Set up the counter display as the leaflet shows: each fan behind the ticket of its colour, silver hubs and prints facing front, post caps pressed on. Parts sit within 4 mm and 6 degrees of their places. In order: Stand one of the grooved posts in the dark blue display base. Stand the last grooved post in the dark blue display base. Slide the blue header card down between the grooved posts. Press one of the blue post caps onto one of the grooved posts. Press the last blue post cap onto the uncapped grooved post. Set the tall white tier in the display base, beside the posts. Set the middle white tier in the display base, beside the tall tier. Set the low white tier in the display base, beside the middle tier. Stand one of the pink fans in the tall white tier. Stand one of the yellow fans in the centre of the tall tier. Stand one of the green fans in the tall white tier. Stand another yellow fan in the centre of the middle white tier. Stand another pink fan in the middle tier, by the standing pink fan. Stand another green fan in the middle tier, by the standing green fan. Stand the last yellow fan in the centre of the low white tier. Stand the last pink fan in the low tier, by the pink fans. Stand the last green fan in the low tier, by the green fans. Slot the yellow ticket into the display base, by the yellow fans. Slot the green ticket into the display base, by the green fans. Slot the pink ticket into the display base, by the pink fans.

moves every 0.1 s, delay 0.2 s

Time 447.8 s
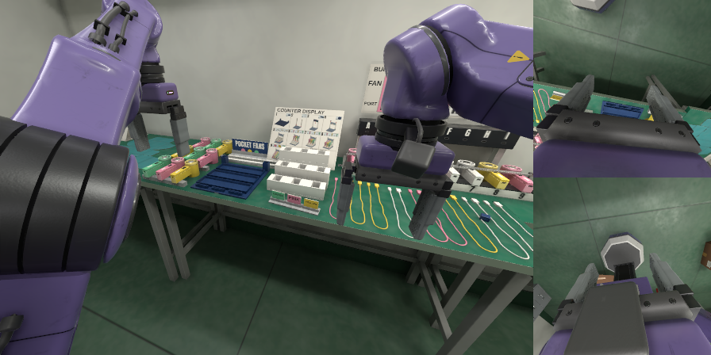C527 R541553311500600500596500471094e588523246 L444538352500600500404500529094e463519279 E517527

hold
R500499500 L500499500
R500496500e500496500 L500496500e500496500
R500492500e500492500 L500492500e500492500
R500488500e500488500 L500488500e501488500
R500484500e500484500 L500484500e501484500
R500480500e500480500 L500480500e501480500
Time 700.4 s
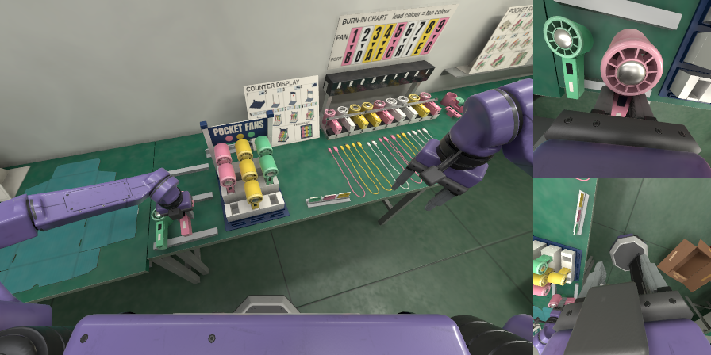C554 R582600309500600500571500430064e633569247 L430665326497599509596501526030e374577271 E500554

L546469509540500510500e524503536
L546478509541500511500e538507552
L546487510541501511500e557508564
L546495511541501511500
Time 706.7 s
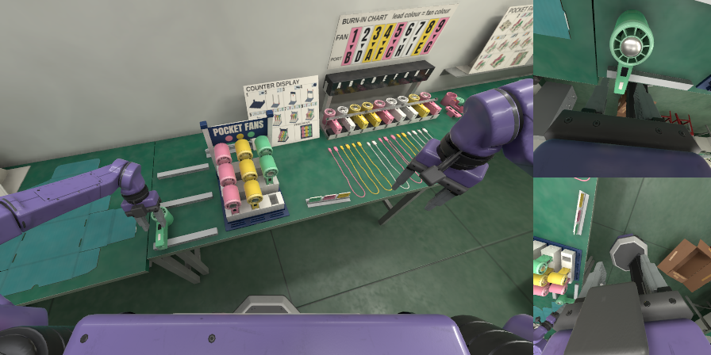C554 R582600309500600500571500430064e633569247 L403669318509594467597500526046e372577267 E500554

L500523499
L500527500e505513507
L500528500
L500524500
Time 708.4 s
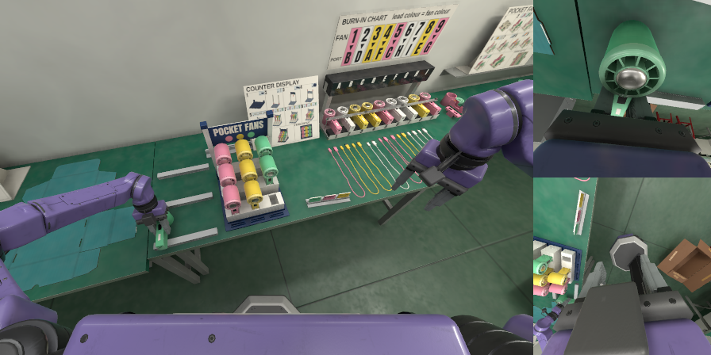C554 R582600309500600500571500430064e633569247 L404684317509594467597500526030e375583272 E500554

L501481500
L505476501503500503500
L513474504508500506500
L525472506515500511500
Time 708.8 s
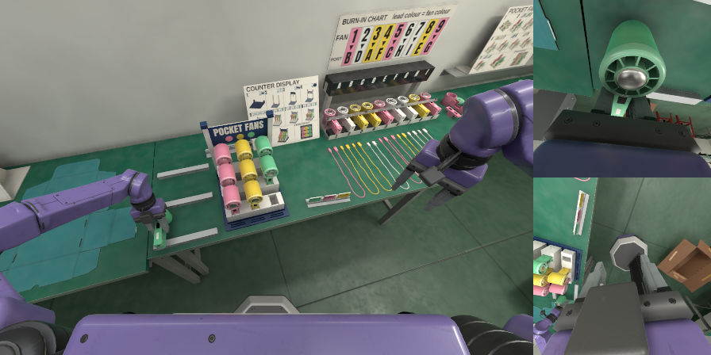C554 R582600309500600500571500430064e633569247 L404680317509594467597500526030e374582270 E500554

L537469508522500515500
L548465507527501518500
L556464506529503518500
L560464503529504517500
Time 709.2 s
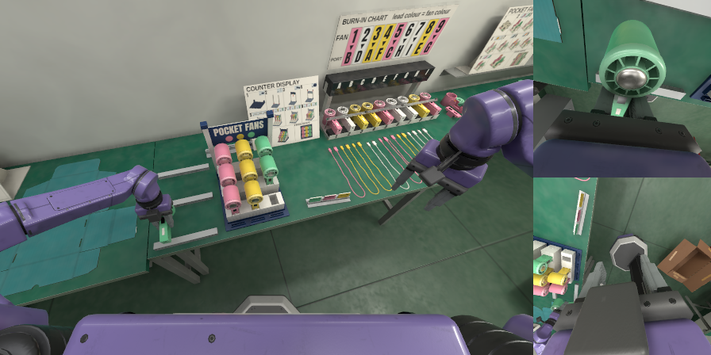C554 R582600309500600500571500430064e634569247 L413670320495599486596509527030e372578267 E500554

L562467501528504516500
L563469498527504514500e534493553
L565472497526505513500e550493562
L567474495524506512500
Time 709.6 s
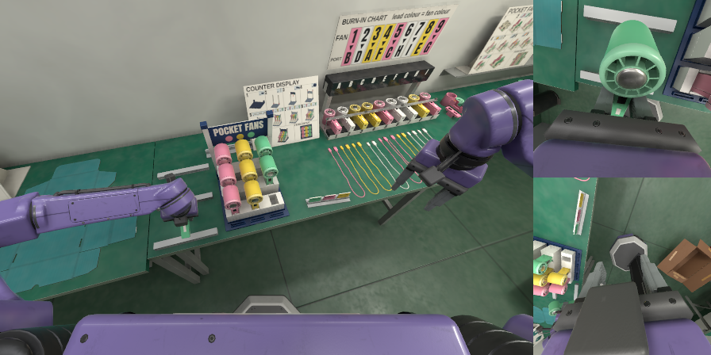C554 R582600309500600500571500430064e633569247 L436656321472593525594520528030e379574279 E500554

L568476495523506511500
L569479495523506509500
L570482496523506508500
L572486498523506506500
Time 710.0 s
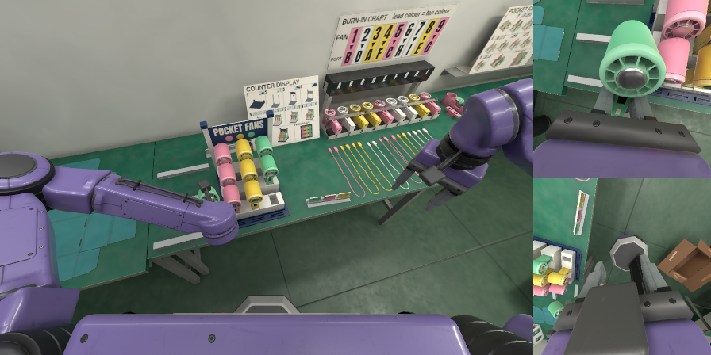C554 R582600309500600500571500430064e633569247 L460647319463577552593525528030e405569301 E500554

L573489502522506504500
L572495508522506502500
L569502516521506499500
L561510528520506496500
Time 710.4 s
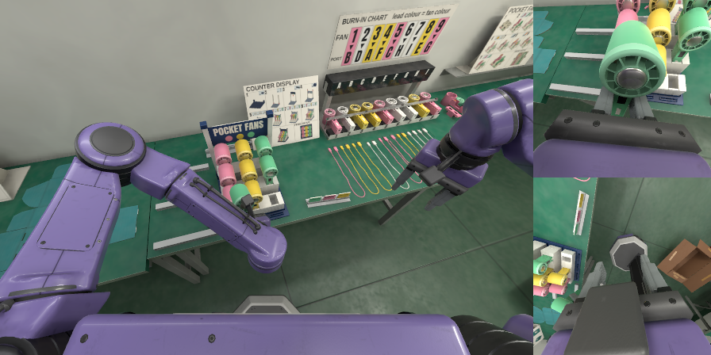C554 R582600309500600500571500430064e633569247 L482643319462560571593524529030e433566309 E500554

L550517540519505493500
L536523550516505491500
L522527555513504491500
L509527552509503492500
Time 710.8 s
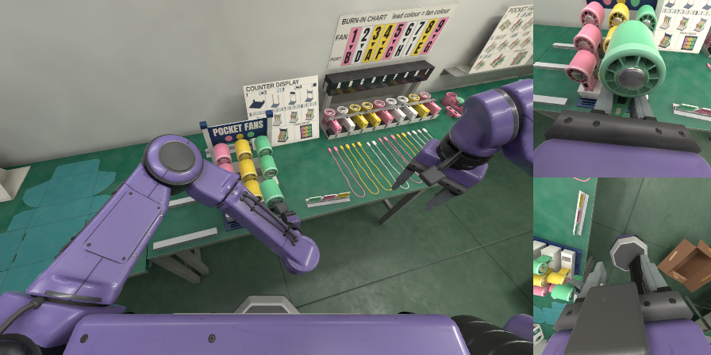C554 R582600309500600500571500430064e633569247 L503647330468541585595513529030e457571307 E500554

L500523545505502494500
L495517534502502496500
L495511523
L495507512
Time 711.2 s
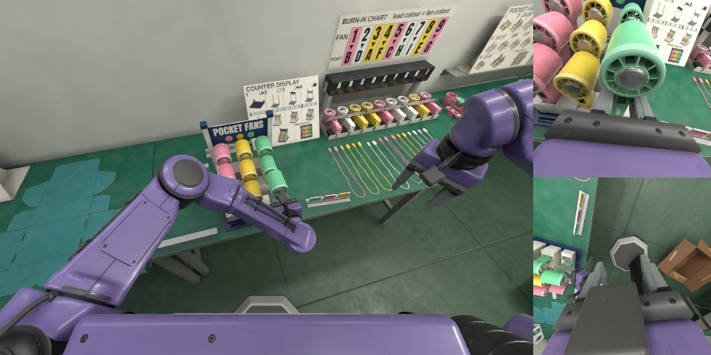C554 R582600309500600500571500430064e633569247 L507656347474534590596501527030e457583306 E500554

hold
L498501502
hold
hold
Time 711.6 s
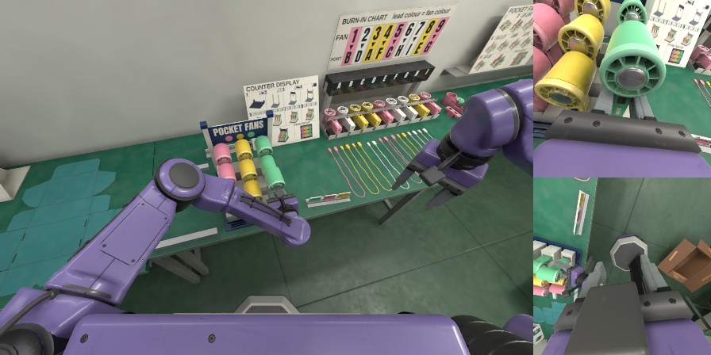C554 R582600309500600500571500430064e633569247 L506658352476535591597500526030e454586306 E500554

hold
L500504499
L500509499
L500516499
L500521499
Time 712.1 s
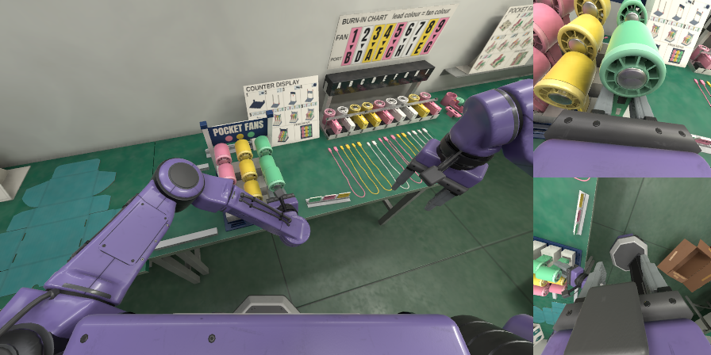C554 R582600309500600500571500430064e633569247 L506659352476535591597500526030e454587306 E500554

L500524499
L500525499
L500521499
L499517499
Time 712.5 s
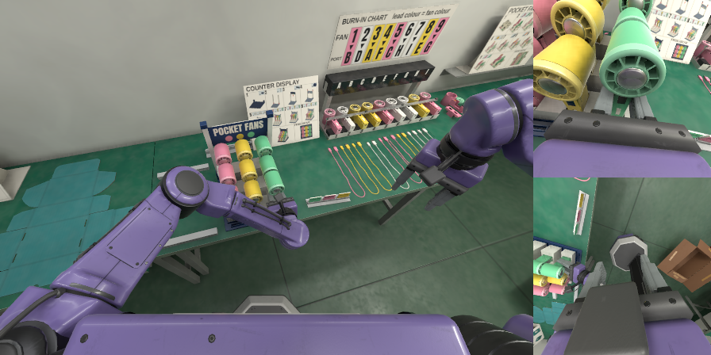C554 R582600309500600500571500430064e633569247 L506666352476535591597500526030e456594304 E500554

hold
L500504500
hold
hold
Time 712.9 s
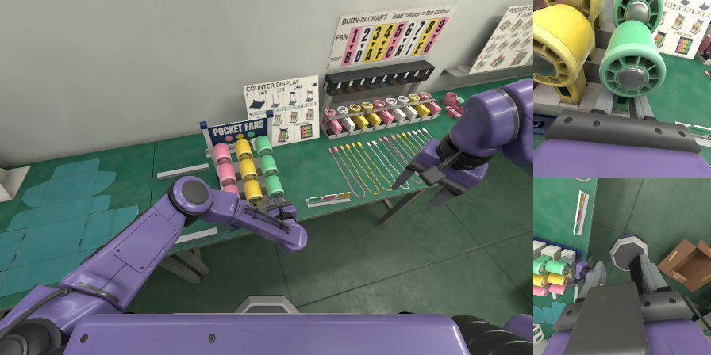C554 R582600309500600500571500430064e633569247 L506672352476534591597500526030e456597303 E500554

hold
R500507506502497500492 L500501500500500500516
R500516512505494501500 L500501499
R499530523510488501500 L501499495
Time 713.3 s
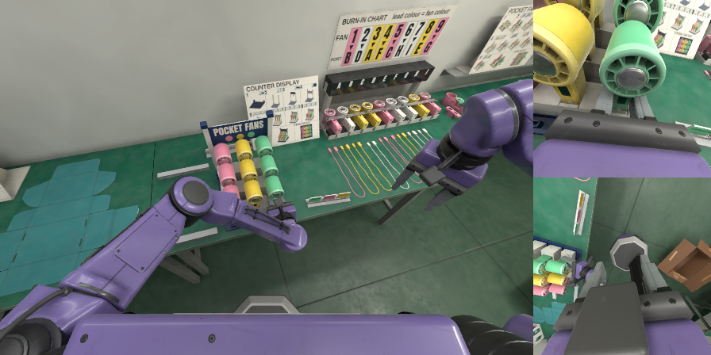C554 R582600309500600500571500430063e633569247 L506672352476534591597500526030e456597303 E500554

R498541533515482501500 L503496490
R498549541519478500500 L505492480
R498553545522476499500 L507490473
R498554546523476497500 L507488471499500500500
